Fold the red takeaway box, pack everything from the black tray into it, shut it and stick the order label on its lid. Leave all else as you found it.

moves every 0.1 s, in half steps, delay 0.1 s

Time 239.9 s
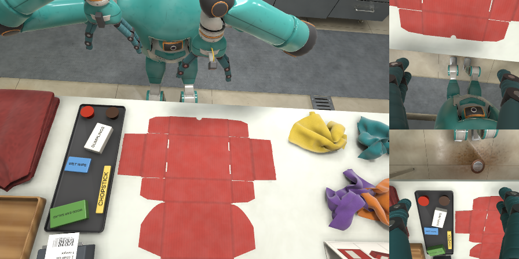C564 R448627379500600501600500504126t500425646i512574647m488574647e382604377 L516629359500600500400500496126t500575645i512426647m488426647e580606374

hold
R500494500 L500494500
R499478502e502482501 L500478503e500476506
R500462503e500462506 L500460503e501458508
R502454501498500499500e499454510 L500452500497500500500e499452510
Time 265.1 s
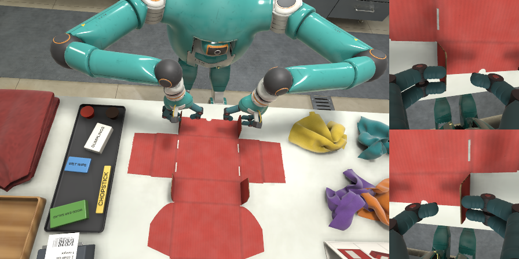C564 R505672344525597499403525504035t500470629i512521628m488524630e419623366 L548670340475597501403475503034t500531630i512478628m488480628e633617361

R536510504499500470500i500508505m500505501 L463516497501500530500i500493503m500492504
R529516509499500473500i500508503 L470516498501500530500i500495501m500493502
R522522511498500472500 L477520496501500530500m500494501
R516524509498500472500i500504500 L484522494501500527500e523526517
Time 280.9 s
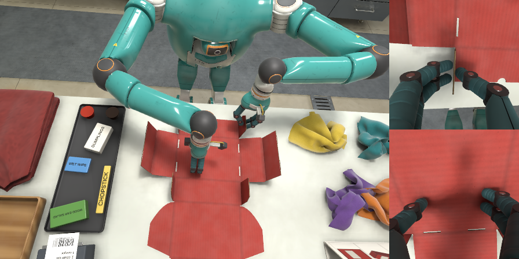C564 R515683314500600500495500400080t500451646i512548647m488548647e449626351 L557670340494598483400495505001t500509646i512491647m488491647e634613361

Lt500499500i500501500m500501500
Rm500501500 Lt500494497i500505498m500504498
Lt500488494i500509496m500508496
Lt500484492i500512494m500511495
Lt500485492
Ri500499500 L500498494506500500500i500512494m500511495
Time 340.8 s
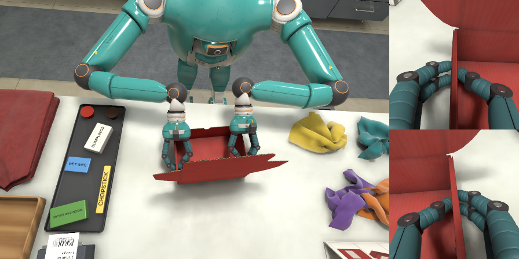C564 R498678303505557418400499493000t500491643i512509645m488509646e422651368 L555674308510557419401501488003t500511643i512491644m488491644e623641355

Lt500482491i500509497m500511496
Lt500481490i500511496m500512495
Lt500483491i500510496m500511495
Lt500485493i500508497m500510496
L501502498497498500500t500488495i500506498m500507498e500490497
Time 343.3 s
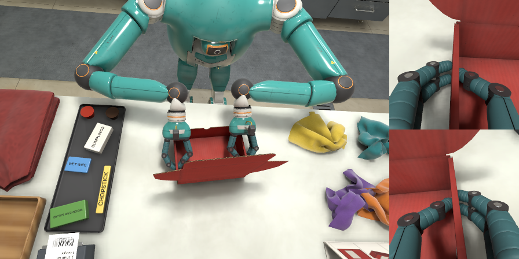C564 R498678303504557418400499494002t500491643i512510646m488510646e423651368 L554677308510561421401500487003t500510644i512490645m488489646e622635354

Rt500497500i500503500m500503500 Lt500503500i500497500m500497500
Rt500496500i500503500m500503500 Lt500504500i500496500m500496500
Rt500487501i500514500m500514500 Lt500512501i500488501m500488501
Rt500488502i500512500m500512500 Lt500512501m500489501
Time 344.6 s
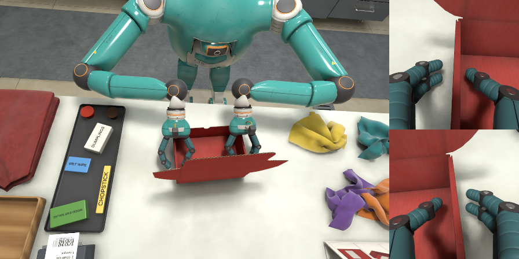C564 R497670307504565424400499494035t500474645i512526647m488525646e422645367 L554673311511564424401501487034t500526645i512475646m488475647e622633354

R456420552554498501500 L503426534519500503500
R429442550564500499500e471440515 L510426540533500504500
R405470538555508497500 L524436549547504506500
R387496525539516497500 L540448555554506507500e551436533
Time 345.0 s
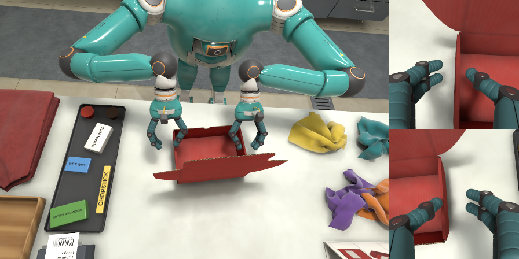C564 R482657318503589455400501495035t500473645i512526647m488525646e415632370 L557658320508580441401501488034t500526645i512475646m488475647e626622356

R378506520532520496500 L555466559550508506500e562442545
R377506519531522497500 L565480560543508502500e565464550
R378508517530522499500 L570490557538510501500
R378510517528522498500 L571494555537510503500
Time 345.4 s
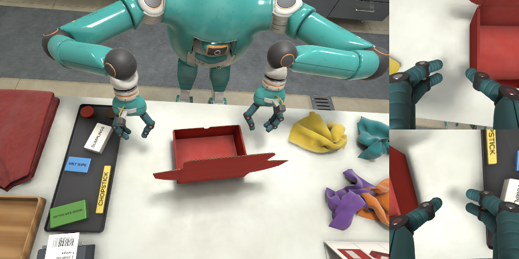C564 R458658322501597475400503509035t500473645i512526647m488525646e403627384 L568653333503594467400501494034t500526645i512475646m488475647e640613367

R385510518528520498500 L564498552533510502500
R393506514525518498500 L555496544528508501500
R413506513521516500500e486480525 L542496533524506499500
R437504509516512500500 L530498523518504500500
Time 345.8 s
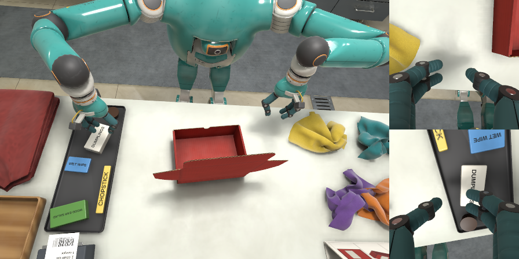C564 R432660327501600496403501526035t500473645i512526647m488525646e398622393 L582652345500600491400500501034t500526645i512475646m488475647e649611377

R468502504 L518500513510502501500
hold
R498502499
hold
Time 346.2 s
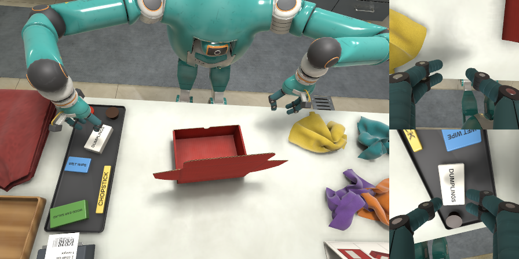C564 R428660327500600500404501528035t500473645i512526647m488525646e397621393 L584652347500600495400500502034t500526645i512475646m488475647e651611378

Rt500496500i500504499m500504500
Rt500488500i500512499m500513500
Rt500480500i500520500m500520500
Rt500482500i500518500m500519500
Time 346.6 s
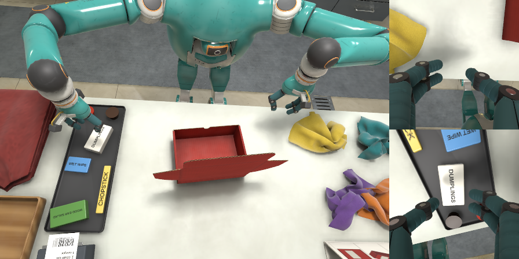C564 R428660327500600499404500528064t500459645i512540647m488540647e397622393 L584652346500600495400500502034t500526645i512475646m488475647e651611378

Rm500512500
hold
hold
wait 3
R503530503
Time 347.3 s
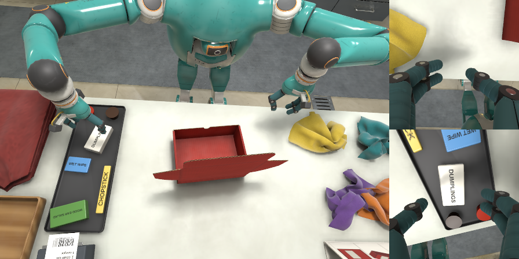C564 R428660327500600499404500528079t500451645i512547646m488548647e397622393 L584652346500600495400500502034t500526645i512475646m488475647e651611378

R506560505
R506572505
R504572501500498500500
R503564500
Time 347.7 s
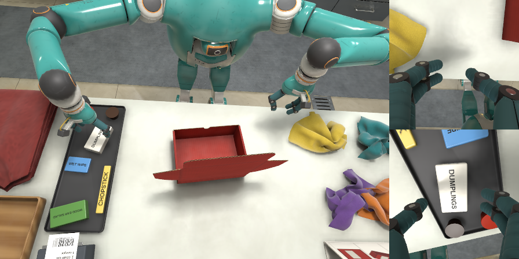C564 R429673328500600500404500528079t500451645i512547646m488548647e396626395 L584652346500600495400500502034t500526645i512475646m488475647e651611378

R500552500
R500528500
R500510500
hold
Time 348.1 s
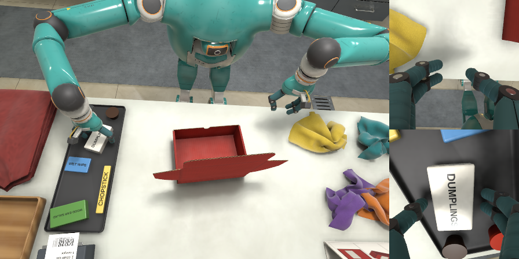C564 R429682328500600500404500527079t500451645i512547646m488548647e396628396 L584652346500600495400500502034t500526645i512475646m488475647e651611378

hold
Rt500505500i500495500m500496500
Rt500513500i500488500m500488500
Ri500488500m500488500
Rt500511500i500488500m500488500
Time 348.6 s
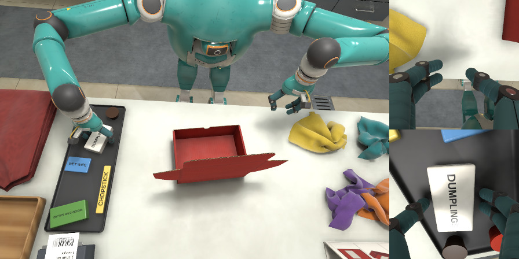C564 R429682328500600500404500527064t500459645i512540646m488541647e396628396 L584652346500600495400500502034t500526645i512475646m488475647e651611378

Rt500501500i500499500m500499500
Rt500505499i500497499m500497499
Rt500511498i500493499m500493499
Rt500515497i500489498m500489498
